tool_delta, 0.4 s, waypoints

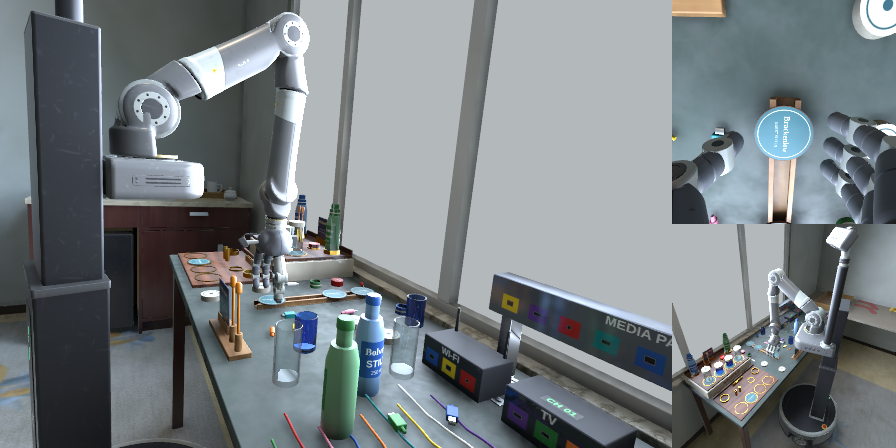R -156 364 1063, -1 100 2, -45 -3 89, 90, tips 0 -58 176, 30 56 178, 0 56 178, -30 56 178. Base. Camera 421, 1 15 99, 100 -8 0

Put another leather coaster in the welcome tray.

R498500526500500500495t500503500i500498500m500498500r500498500 B500500500
